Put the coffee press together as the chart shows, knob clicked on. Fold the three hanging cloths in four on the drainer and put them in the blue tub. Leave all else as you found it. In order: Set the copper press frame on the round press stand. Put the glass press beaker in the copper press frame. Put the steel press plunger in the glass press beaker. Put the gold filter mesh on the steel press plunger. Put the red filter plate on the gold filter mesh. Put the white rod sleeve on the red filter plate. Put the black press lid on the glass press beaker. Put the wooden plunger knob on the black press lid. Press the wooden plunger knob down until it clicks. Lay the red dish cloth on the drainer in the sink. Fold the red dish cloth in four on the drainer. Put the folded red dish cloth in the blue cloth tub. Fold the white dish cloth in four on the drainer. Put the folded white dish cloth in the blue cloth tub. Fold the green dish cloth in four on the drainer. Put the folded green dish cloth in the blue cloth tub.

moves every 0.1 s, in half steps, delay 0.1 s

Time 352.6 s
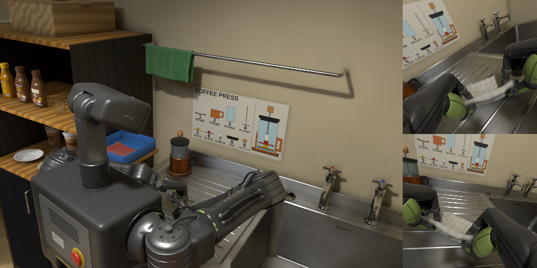C524 R505701513487585551577476559001t516528624i518544623m506545563r490543557l478541551e546621446 L490700532534594493422524442000t514464624i517450625m507455563r489457556l478458551e379655530

R494506489e478490517 L494506489
Re494496504 L498500495
hold
hold
hold
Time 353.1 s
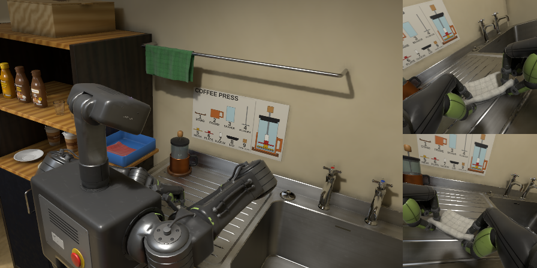C524 R503702511488585552577475559001t516529624i518544623m506545563r490543557l478541551e541618450 L488702531536593494423526442000t514464624i517450625m507455563r489457556l478458551e377656529

hold
L501500498
hold
L501500498
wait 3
R507488503502498501500e510498491 L506486502502498501500
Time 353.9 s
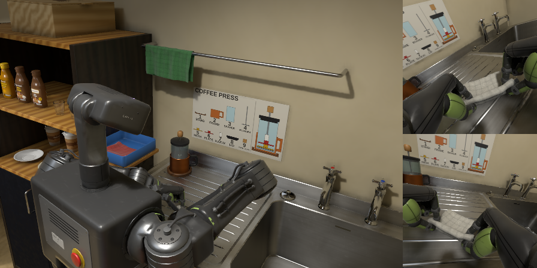C524 R503702511489585552577475559001t516529624i518544623m506545563r490543557l478541551e541618450 L488703531535593494423526442000t514464624i517450625m507455563r489457556l478458551e377656529

R515476510501498503500e521494480 L513474510502496501500
R522468515500498504500e531494469 L520466514502496501500
R525462518500496504500e536492463 L524462516503496503500
R528454522502494505500e529480464 L527454519503496503500
R529448524502494505500 L527448524504494501500
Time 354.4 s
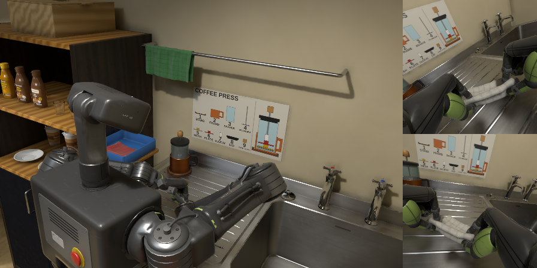C524 R508695515485584552576477560001t516529624i518544623m506545563r490543557l478541551e549615442 L493695535534594497424525440000t514464624i517450625m507455563r489457556l478458551e383653532

R532440528502494507500 L529440524506494502500
R534434528501492509500 L529434524506492502500
R533430526500492511500e524470454 L527428524507490505500
R531424525500492511500e522474455 L526424521509490505500
R532422523500490511500e511462461 L525422518509488504500
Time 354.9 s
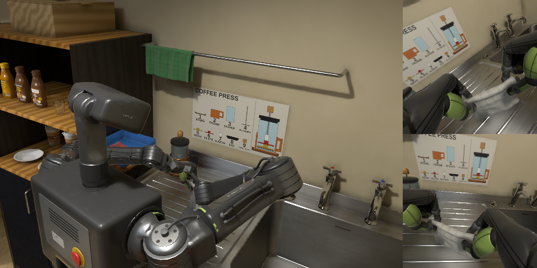C524 R516678524474582551574483565001t516528624i518544623m506545563r490543557l478541551e554605431 L500678543531595504428526436000t513464624i517450625m507455563r489457556l478458551e394648536

R528422522500490511500e500450468 L523420518507488503500
R526422521502490511500 L521420517507488503500
R524420520502492511500 L519420516509488504500e548460510
R522418519501494509500 L518420515509488504500e544452509
R519420516502494507500e480452486 L516418513507488503500e543456506
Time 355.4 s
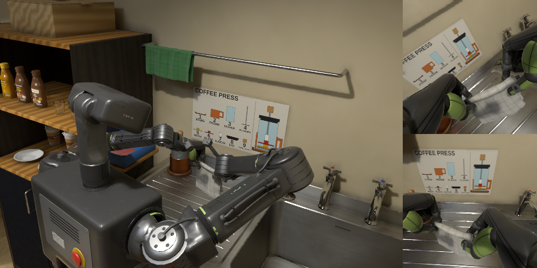C524 R524657530461578549569490571001t516528624i518544623m506545563r490543557l478541551e552591424 L506657549527595514435529430000t513464624i517450625m507455563r489457556l478458551e406637539

R516420513503494508500e491472484 L513418510507490503500
R515422510504496506500e498484484 L512420509507490503500
R513428510504496506500e494484489 L510428508507490503500
R512434509504496506500e492484493 L510434506507490503500
R510442508502498505500 L509440505506492502500
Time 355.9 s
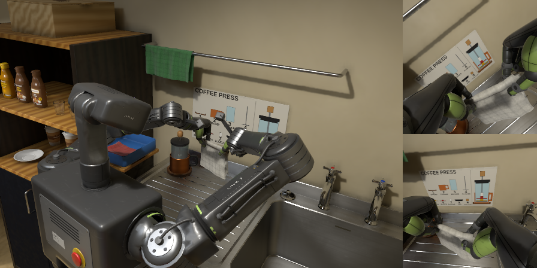C524 R527638534455574549567492574001t516528624i518544623m506545563r490543557l478541551e550585420 L510638552523595522441532426000t513464624i517450625m507455563r489457556l478458551e414628539

R509448505500498504500 L507448505506494502500
R507458505501498503500 L505458504506494502500
R506468502501498503500 L504466501
R503482499 L500480500503498499500
hold
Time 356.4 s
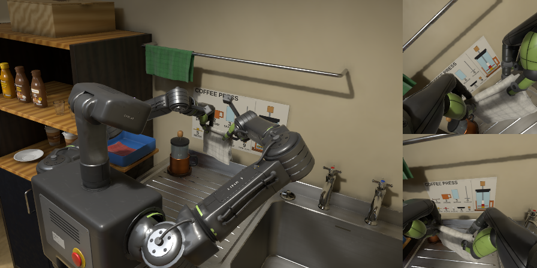C524 R530624537451572549565493576001t516528624i518544623m506545563r490543557l478541551e551585419 L512624554520594527444534424000t513464624i517450625m507455563r489457556l478458551e421619538

hold
L498498499
Re513520505
R499498497e526542506
Re528554506
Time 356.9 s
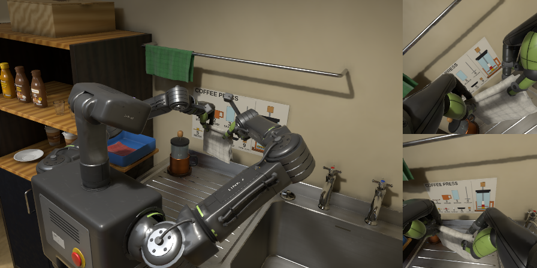C524 R529624537451572549565493576001t516528624i518544623m506545563r490543557l478541551e553589419 L512624554520594528445535424000t513464624i517450625m507455563r489457556l478458551e421619538

Re526556506
Re524558509
Re521560512
Re516560513
R499498497e511558515
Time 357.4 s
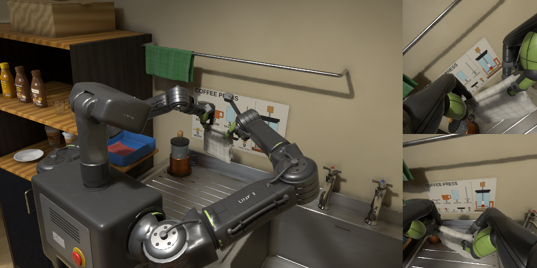C524 R530624537451572549565493576001t516528624i518544623m506545563r490543557l478541551e558601420 L512624554520594528445535424000t513464624i517450625m507455563r489457556l478458551e421619538

Re509558516
Re505560519
Re502558518
Re497562525
R499498497e496546516
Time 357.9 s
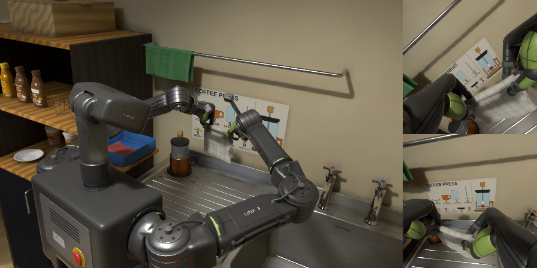C524 R530624537451572549565493576001t516528624i518544623m506545563r490543557l478541551e560620426 L512624554520594528445534424000t513464624i517450625m507455563r489457556l478458551e421619538

Re497518507 Le500498500
hold
R499492497502500501500t500509498i501493497
Rt500506499i501495498r500500499
hold
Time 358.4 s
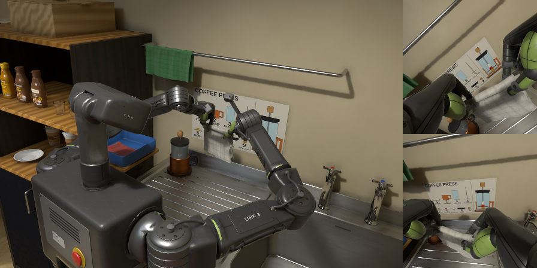C524 R530624537450572549565493576001t516529624i518544623m506545563r490543557l478541551e560622427 L512624554520594528445534424000t513464624i517450625m507455563r489457556l478458551e421619538

B500502504
B499510517
B498520534
B497528549
R480496507499500497500 B496534559
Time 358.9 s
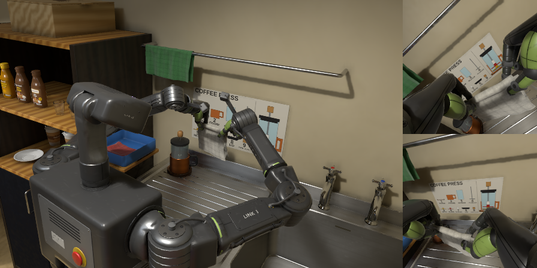C524 R522624542447571547561493579001t516528624i519544623m506545563r490543556l478541551e556622435 L503624559518594529448535422000t513464624i517450625m507455563r489457556l478458551e411619539

B496538564
B496537562
B496532555
R510498491 B497524543
B498516528
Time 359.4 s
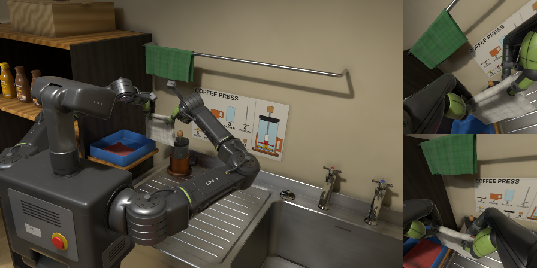C524 R467624570439572532540493591001t516528624i519544623m506545563r490543556l478541551e529622474 L445624581512594532470534411000t513464624i517450625m507455563r489457556l478458551e362619538

Rt499508498i500493497 B499506511
Rt499507498i500494497
R508498497t499506498i500495498
hold
L489498500500498500500
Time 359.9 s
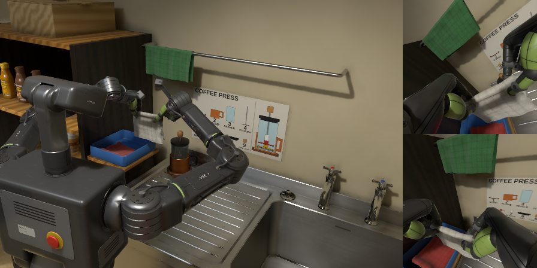C524 R463624571437571531537493593001t516528624i518544623m506545563r490543556l478541551e527622477 L441624582510594533472534410000t513464624i517450625m507455563r489457556l478458551e359619537

hold
Rt500508498i501494497
Rt500509498i502493497
Rt500511497i502491496
Rt500512497i501489495m500500499l500501500
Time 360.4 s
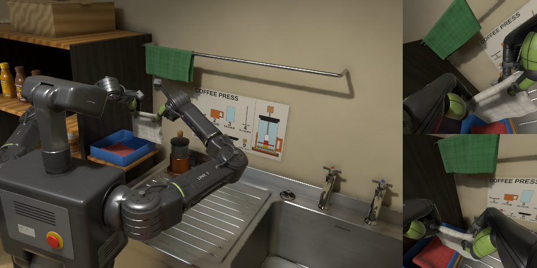C524 R461624571437572530537493593001t516529624i519545623m506545563r490543556l478541551e526622477 L439624582510594533473534410000t513464624i517450625m507455563r489457556l478458551e358619537

Rt500513496i501488494
R499498497t500508498i501493497
Rt500506499i501495498
Rt500508498i501493497
Rt499506499i500495498m500500501
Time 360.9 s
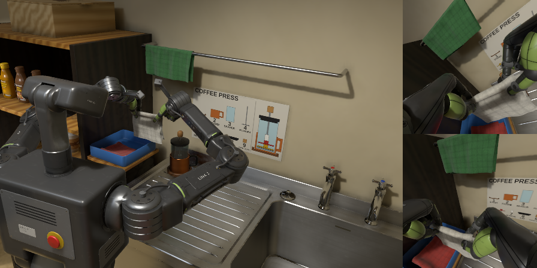C524 R462624571437572531537493593001t516529624i519544623m506545563r490543556l478542551e526622477 L439624582510594533473534410000t513464624i517450625m507455563r489457556l478458551e359619537

hold
hold
hold
hold
hold
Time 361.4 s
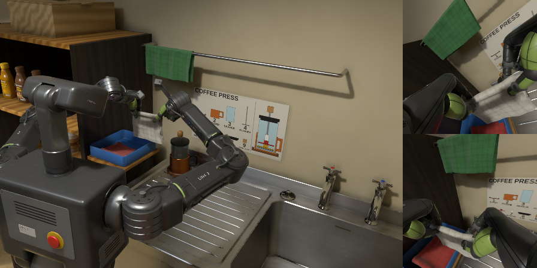C524 R462624571437572530537493593001t516529624i518545623m506545563r490543556l478542551e526622477 L439624582510594533473534410000t513464624i517450625m507455563r489457556l478458551e358619537

hold
hold
Rr500500501
hold
hold
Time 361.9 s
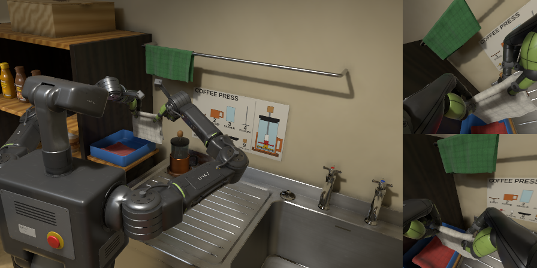C524 R462624571437572530537493593001t516529624i518545623m506545563r490543556l478542551e526622477 L439624582510594533473534410000t513464624i517450625m507455563r489457556l478458551e358619537

R491496512503498499500 L491498512502498501500
R484496526504496500500 L484496526
R478498534506496500500 L479496537502496501500
R476498540509494499500 L477498543504496501500
R477498543509494499500t500507498i501494497 L476498544504496501500
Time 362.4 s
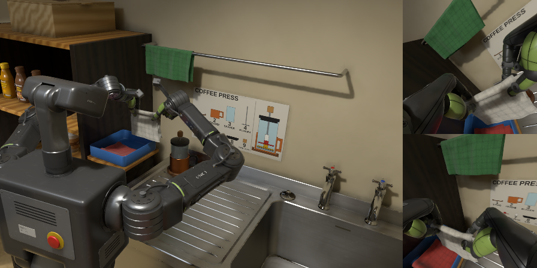C524 R459624577437571531535490593001t516529624i518545623m506545563r490543557l478542551e523622480 L437624587509594534474535410000t513464624i517450625m507455563r489457556l478458551e357619537

R477498543508494501500t500509497i501492496r500500499 L475496542504496501500
R475500542509494499500t500511497i501490495 L475498542504496501500
R476500540511494500500t500512497i501488495m500500499 L474500544504496501500
R476504540509494499500t500513496i502486493 L473504543502496501500
R476510540509496499500t500515495i502485492 L473510541
